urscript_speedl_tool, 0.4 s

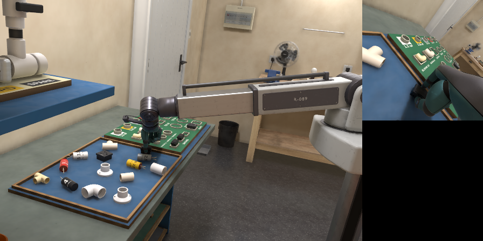R -88 503 1184, 1 100 0, 5 0 100, 2, tips 15 32 122, 16 63 122, 7 35 84, -9 31 76, -18 31 67. Base. Camera 1337, 3 30 95, 99 -11 0

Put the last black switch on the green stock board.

speedl(in_tool([-0.024, 0.034, -0.111, 0.00, 0.00, -0.20]), a=5)
rq_move(255)
set_thumb([0.000, 0.005, -0.003])
set_index([0.000, -0.005, -0.003])
set_middle([0.000, -0.005, -0.014])
set_ring([0.001, -0.003, -0.012])
set_little([0.001, -0.002, -0.013])
set_base([0.000, 0.000, 0.000])
